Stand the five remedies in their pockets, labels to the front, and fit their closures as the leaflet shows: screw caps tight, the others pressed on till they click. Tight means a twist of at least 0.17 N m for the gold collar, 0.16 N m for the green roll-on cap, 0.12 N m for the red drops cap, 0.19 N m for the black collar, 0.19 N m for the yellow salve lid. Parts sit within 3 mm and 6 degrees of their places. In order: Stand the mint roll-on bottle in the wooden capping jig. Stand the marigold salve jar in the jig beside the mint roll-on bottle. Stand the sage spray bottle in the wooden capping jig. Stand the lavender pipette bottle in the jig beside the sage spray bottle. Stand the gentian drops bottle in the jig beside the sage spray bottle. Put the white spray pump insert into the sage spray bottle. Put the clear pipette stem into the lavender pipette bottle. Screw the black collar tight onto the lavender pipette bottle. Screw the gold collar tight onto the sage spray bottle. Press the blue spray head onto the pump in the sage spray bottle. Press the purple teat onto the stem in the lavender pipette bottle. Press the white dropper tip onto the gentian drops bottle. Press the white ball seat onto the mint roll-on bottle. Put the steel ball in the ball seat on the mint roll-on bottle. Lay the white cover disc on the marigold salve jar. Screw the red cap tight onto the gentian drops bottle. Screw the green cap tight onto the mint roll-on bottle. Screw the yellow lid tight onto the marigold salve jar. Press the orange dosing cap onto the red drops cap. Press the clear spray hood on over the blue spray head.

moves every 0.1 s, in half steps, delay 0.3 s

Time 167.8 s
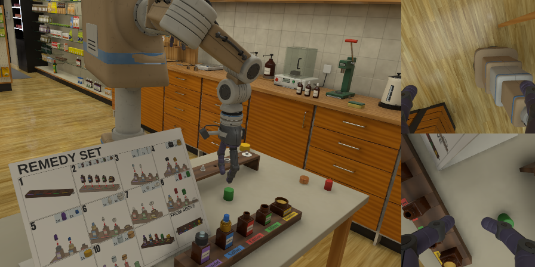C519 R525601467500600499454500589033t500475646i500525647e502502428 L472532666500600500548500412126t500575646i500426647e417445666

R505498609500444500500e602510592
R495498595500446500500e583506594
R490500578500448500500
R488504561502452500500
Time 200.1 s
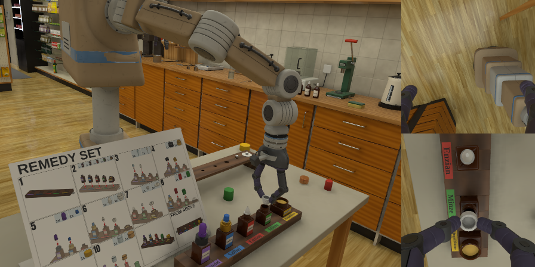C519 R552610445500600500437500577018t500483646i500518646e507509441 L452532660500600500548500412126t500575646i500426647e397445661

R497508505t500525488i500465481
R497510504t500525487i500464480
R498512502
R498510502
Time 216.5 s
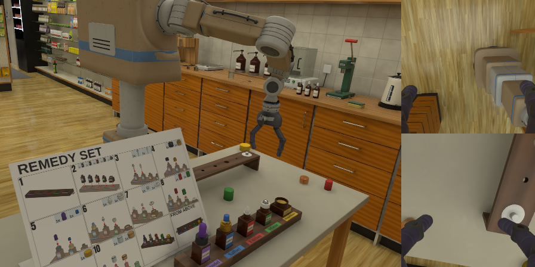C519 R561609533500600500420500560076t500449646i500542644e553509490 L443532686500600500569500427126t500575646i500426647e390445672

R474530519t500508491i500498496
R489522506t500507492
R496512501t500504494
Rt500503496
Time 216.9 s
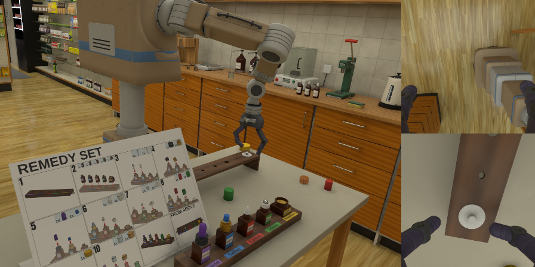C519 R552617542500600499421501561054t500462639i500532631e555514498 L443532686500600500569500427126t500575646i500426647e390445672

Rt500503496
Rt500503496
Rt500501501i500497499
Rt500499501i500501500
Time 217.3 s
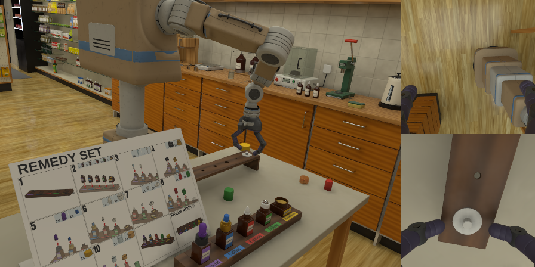C519 R551618542500600500420500561048t500466632i500531631e555515499 L442532686500600500569500427126t500575646i500426647e390445672

R498500500t500501498i500501500
R500508500
R502518500t500501498
R500516500
R498508500t500505500i500494500
R498502500t500511500i500489500
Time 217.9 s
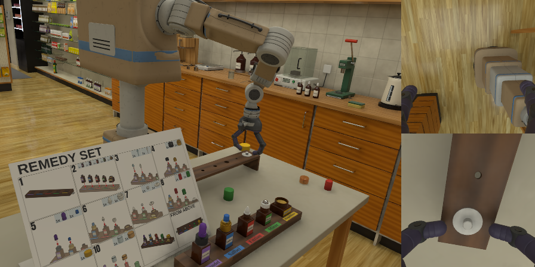C519 R552620542500600500421500561047t500468630i500531630e555516500 L442532686500600500569500427126t500575646i500426647e390445672

Rt500507500
Rt500504500i500496501
Rt500498500
Rt500500499i500497499
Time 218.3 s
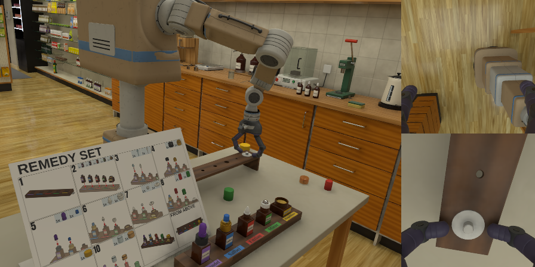C519 R552621542500600500420500561033t500475630i500525630e555517500 L442532686500600500569500427126t500575646i500426647e390445672

R498500498t500501499i500496499
R498494498t500503500i500495499
R498484498t500503500
R499478496t500504499i500494498
R500474490t500504498i500493497
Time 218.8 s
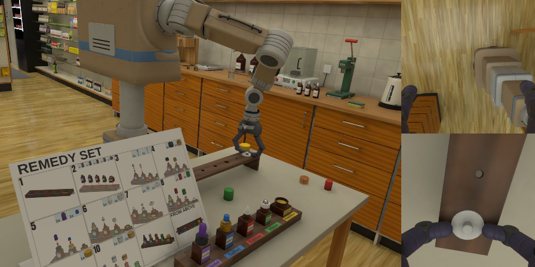C519 R552621542500600500420500561032t500475630i500523630e555517500 L442532686500600500569500427126t500575646i500426647e390445672

R502470472i500493498
R507468446
R513478417502498500500
R518488391
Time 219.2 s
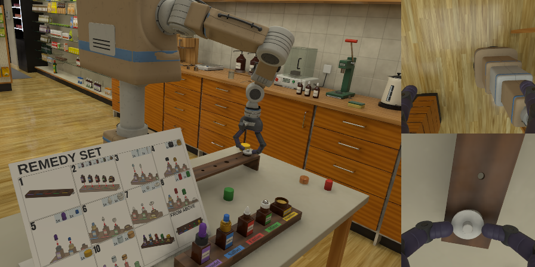C519 R553616539500600500420500561032t500475630i500523630e554514496 L443532686500600500569500427126t500575646i500426647e390445672

R521494378500498500500
R522496370
R522498372
R522498372500498500500
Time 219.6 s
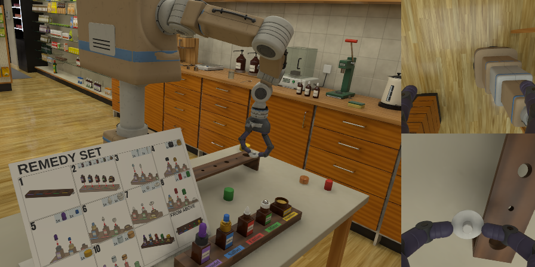C519 R557613514500600500420500559032t500475630i500523631e546507478 L442532685500600500569500427126t500575646i500426647e389445672

R521496374
R519496375
R517496383498498498500
R518498391e484496487 Le504500501
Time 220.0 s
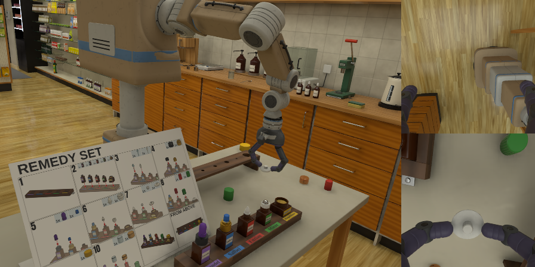C519 R562614489499600501419499559031t500475630i500523631e536500466 L443532686500600500569500427126t500575646i500426647e390445672

R514504411
R511510435
R504516458
R502518482500498500500
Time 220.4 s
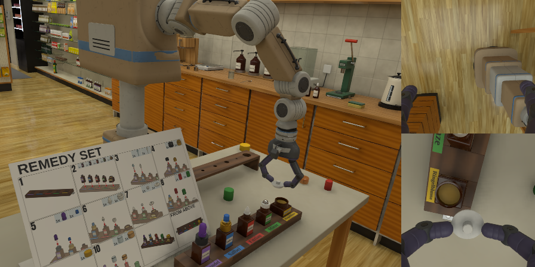C519 R566614466500600501418500558031t500475630i500523631e533499463 L443532686500600500569500427126t500575646i500426647e390445672

R497510493
hold
hold
hold
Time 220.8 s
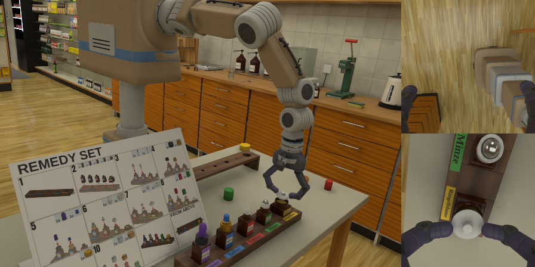C519 R567618460499600501418499557031t500475630i500523631e535501465 L443532686500600500569500427126t500575646i500426647e390445672

R497502504498500500500
R499508506496500501500
R497512504
R498512502
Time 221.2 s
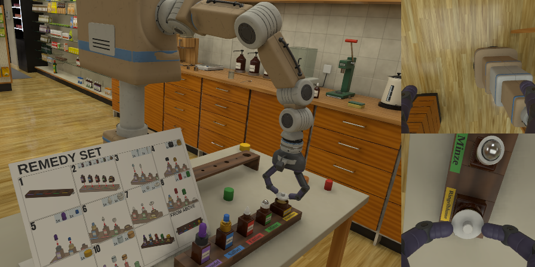C519 R567618460500600500418500557031t500475630i500523631e535501465 L442532686500600500569500427126t500575646i500426647e390445672

R496510499
R498506500t500503499i500494498
R498502500t500501499i500498499
Rt500499500i500501500
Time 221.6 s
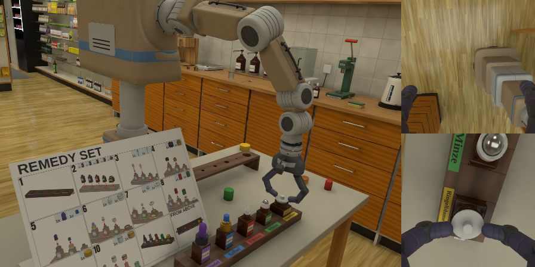C519 R567622461499600499418500557032t500475630i500523631e537503467 L443532686500600500569500427126t500575646i500426647e390445672

Rt500497500i500504500
Rt500495500i500506501
Rt500493501i500511501
Rt500495500i500511501
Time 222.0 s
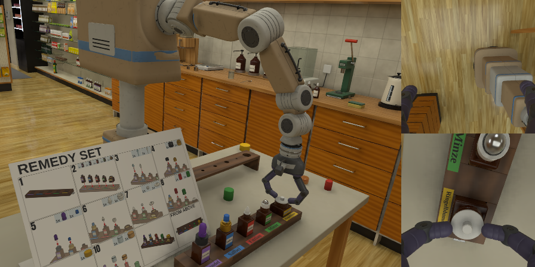C519 R567622461499600499418500557033t500474630i500523630e538504468 L443532686500600500569500427126t500575646i500426647e390445672

R496498501500500500500t500498500
R496496501i500501500
hold
Ri500498500
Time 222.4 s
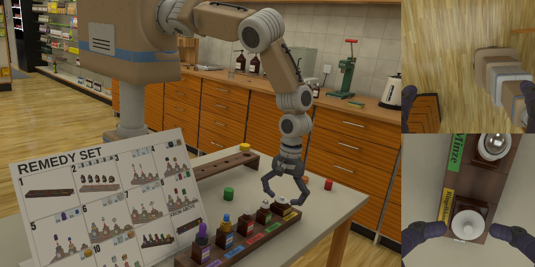C519 R567622461499600499418500557050t500467630i500534631e538504468 L443532686500600500569500427126t500575646i500426647e390445672

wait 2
R498484500i500500501
R498470500
R496458499
R496450499
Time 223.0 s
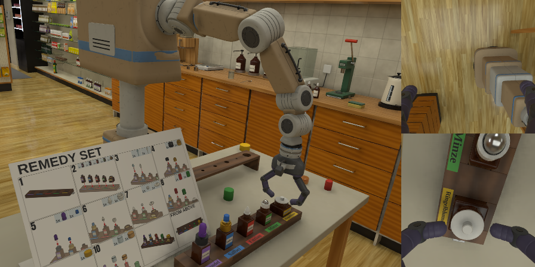C519 R567622461499600499418500557048t500468630i500533631e537503467 L443532686500600500569500427126t500575646i500426647e390445672

R498448502
R498452502
R498464500
R498476500
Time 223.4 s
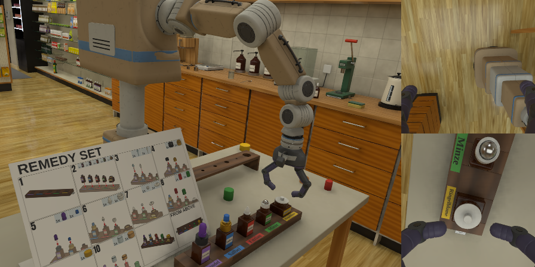C519 R567613461499600499418500557049t500467630i500533632e532498463 L443532686500600500569500427126t500575646i500426647e390445672

R496486501
hold
hold
R498498500
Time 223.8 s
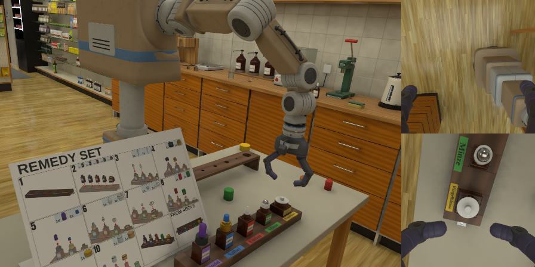C519 R567606461499600499418500557049t500467630i500533632e530495461 L443532686500600500569500427126t500575646i500426647e390445672

hold
Rt500499501
Rt500495506i500505505
Rt500482514i500518513
